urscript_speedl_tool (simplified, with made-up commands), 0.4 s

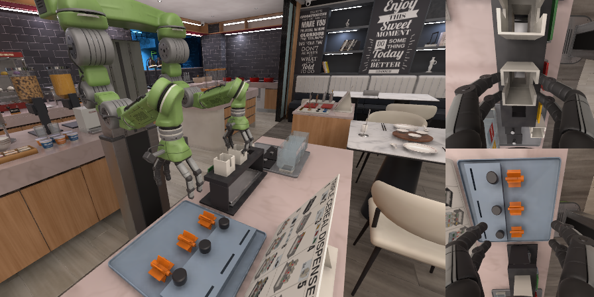R -141 325 500, 0 100 0, -85 0 53, 107, tips 19 -62 146, 18 61 147, -18 61 147, -18 -62 147. L 56 351 824, -1 100 -1, -85 0 53, 54, tips 18 35 146, 18 -35 146, -18 -35 146, -18 35 146. Base. Camera 559, -1 39 92, 100 3 0

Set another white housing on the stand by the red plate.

right: speedl(in_tool([0.001, 0.000, 0.000, 0.00, 0.00, 0.00]), a=5)
right: rq_move(39)
right: set_thumb([0.000, 0.000, 0.000])
right: set_index([0.000, 0.000, 0.000])
right: set_middle([0.000, 0.000, 0.000])
right: set_ring([0.000, 0.000, 0.000])
left: speedl(in_tool([-0.002, 0.002, 0.007, 0.00, 0.00, 0.00]), a=5)
left: rq_move(139)
left: set_thumb([0.000, 0.045, 0.010])
left: set_index([0.000, -0.065, 0.015])
left: set_middle([0.000, -0.065, 0.017])
left: set_ring([0.000, 0.066, 0.016])
set_base([0.000, 0.000, 0.000])
